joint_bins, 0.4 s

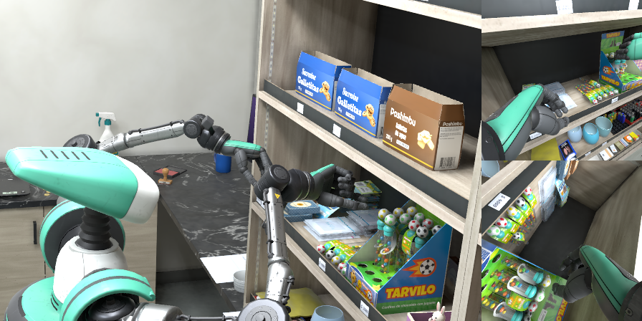R joints 104 41 -60 108 44 -74 -29, 575 -123 186, 87 -44 -23, 45 89 0, 17, tips 14 24 124, 15 69 126, 7 43 74, -10 40 66, -22 39 60. L joints -8 109 43 112 118 -46 38, 472 197 124, 20 -56 -81, -95 10 -30, 5, tips 15 -37 125, 21 -57 125, 4 -57 125, -13 -57 122, -28 -60 109. Torso joints 293. Base. Camera -201 -1465 745, 33 89 -30, 94 -33 5

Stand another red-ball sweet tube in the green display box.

125 127 145 121 183 148 93 46 128 128 128 128 128 128 128 128 128 128 128 128 128 128 128 128 128 128 128 128 128 127 14 128 128 128 128 128 128 128 128 128 128 128 128 128 128 128 128 128 128 128
